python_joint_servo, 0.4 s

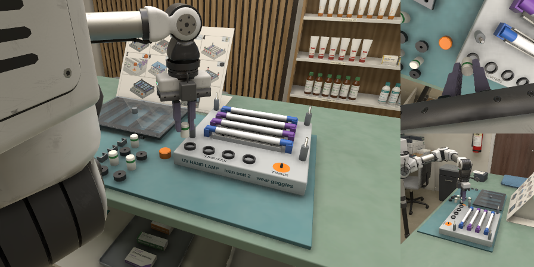R joints -68 100 83 118 78 91 90, 660 54 107, 0 0 -100, 63 -78 0, 19. Torso joints 620. Base. Camera 145 -184 394, 82 32 -48, 36 -93 1
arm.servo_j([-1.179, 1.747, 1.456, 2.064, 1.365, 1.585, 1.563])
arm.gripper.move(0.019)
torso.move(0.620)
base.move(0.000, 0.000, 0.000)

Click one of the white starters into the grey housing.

arm.servo_j([-1.151, 1.736, 1.486, 2.080, 1.389, 1.562, 1.515])
arm.gripper.move(0.000)
